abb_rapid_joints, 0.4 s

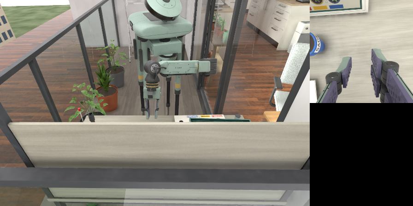R joints -30 109 71 110 83 91 -62, 674 -236 149, 32 -12 -94, -37 -93 0, 30. Torso joints 618. Base. Camera 1439 -415 807, -78 20 -59, 27 96 -3
MoveAbsJ [-30.5,108.9,71.4,110.2,83.3,90.8,-61.9], vmax, fine, tool0;
g_MoveTo 29.6;
Set_torso [618.2];
Set_base [0.0,0.0,0.0];

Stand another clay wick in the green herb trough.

MoveAbsJ [-16.9,110.0,74.2,108.0,84.7,89.9,-66.0], vmax, fine, tool0;
g_MoveTo 30.2;
